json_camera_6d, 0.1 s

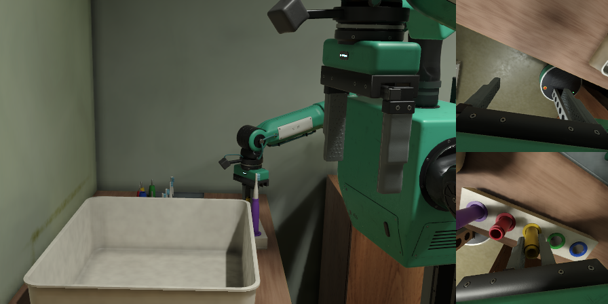R 66 163 1628, -2 97 23, -62 -20 76, 22. L 131 11 543, -2 97 23, -23 -23 95, 110. Base. Camera 606, 2 -97 -23
{"right": {"position": [0.066, 0.163, 1.628], "rotation": [-0.788, 0.127, -0.603, -0.616, -0.195, 0.763], "gripper": 0.022}, "left": {"position": [0.131, 0.011, 0.543], "rotation": [-0.972, 0.033, -0.232, -0.233, -0.228, 0.945], "gripper": 0.110}, "base": [0.000, 0.000, 0.000]}

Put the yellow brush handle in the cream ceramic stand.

{"right": {"position": [0.066, 0.178, 1.631], "rotation": [-0.788, 0.125, -0.603, -0.616, -0.196, 0.763], "gripper": 0.017}, "left": {"position": [0.132, 0.011, 0.543], "rotation": [-0.972, 0.032, -0.232, -0.233, -0.228, 0.945], "gripper": 0.110}, "base": [0.000, 0.000, 0.000]}
